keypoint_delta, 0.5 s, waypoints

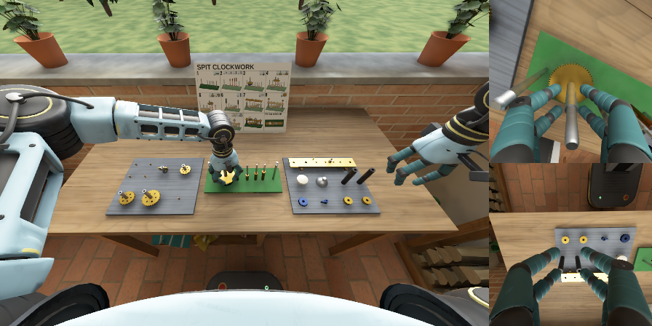R 407 345 230, 0 100 0, -100 0 0, 29, tips 19 -22 131, 19 22 131, -19 22 131, -19 -22 131. L -64 490 322, 0 100 0, 91 0 42, 25, tips 19 21 131, 19 -21 131, -19 -20 131, -19 20 131. Base. Head 0 52. Camera 552, 0 79 61, 100 0 0

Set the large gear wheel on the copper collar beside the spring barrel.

R500500500504500500495500500t500500500i500500500m500500500r500500500 L500412500495500498504500502t500501500i500502500m500500500r500500500 B500500500
